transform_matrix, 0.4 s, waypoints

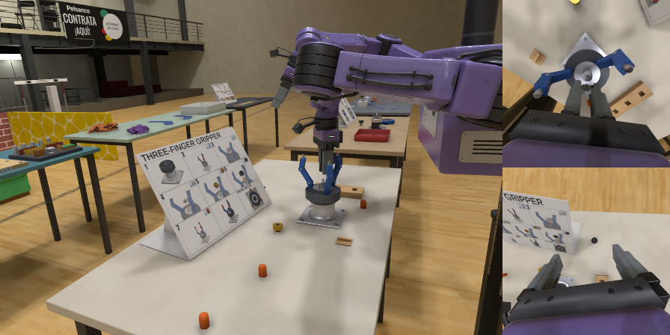R 560 -246 1124, 50 0 -87, 9 -99 6, 94. L 381 -88 939, 0 0 -100, 42 -91 0, 21. Base. Camera 274 900 1242, 31 -91 -28, -95 -31 -5
right matrix: 0.861 0.095 0.500 0.560 0.110 -0.994 -0.001 -0.246 0.497 0.055 -0.866 1.124; gripper: 0.094
left matrix: 0.908 0.420 -0.003 0.381 0.420 -0.908 -0.002 -0.088 -0.004 0.000 -1.000 0.939; gripper: 0.021
base: 0.000 0.000 0.000

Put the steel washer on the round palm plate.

right matrix: 0.861 0.095 0.500 0.560 0.109 -0.994 0.000 -0.246 0.497 0.055 -0.866 1.124
left matrix: 0.906 0.424 -0.001 0.381 0.424 -0.906 -0.004 -0.088 -0.002 0.003 -1.000 0.932; gripper: 0.000
base: 0.000 0.000 -0.001
